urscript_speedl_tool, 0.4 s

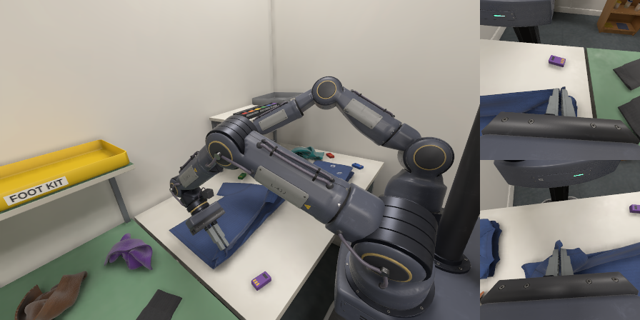R 99 441 738, 41 82 -40, -70 0 -72, 3. L -99 495 500, 51 70 -49, -69 0 -72, 5. Base. Camera 563, -4 41 91, 100 9 0

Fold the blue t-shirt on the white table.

speedl(in_tool([0.093, -0.009, 0.067, 0.01, 0.17, 0.00]), a=5) # right
rq_move(255) # right
speedl(in_tool([0.029, 0.000, 0.047, 0.00, 0.16, 0.00]), a=5) # left
rq_move(239) # left
set_base([0.000, 0.000, 0.000])
